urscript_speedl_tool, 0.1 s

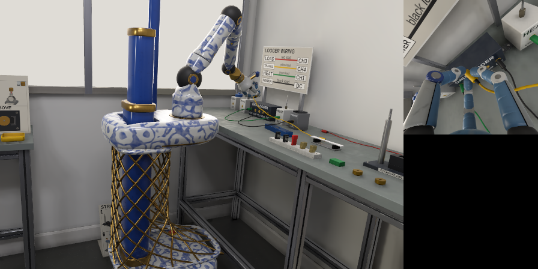R 330 201 1899, 73 57 38, -32 78 -54, 13, tips 0 -19 147, 10 2 145, -15 2 146. Base. Camera 1190, 2 23 97, 100 -7 0

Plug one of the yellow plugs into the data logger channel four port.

speedl(in_tool([-0.022, 0.090, -0.002, -0.19, 0.62, 0.17]), a=5)
rq_move(255)
set_thumb([0.000, 0.000, 0.000])
set_index([0.000, 0.000, 0.000])
set_middle([0.000, 0.000, 0.000])
set_base([0.000, 0.000, 0.00])
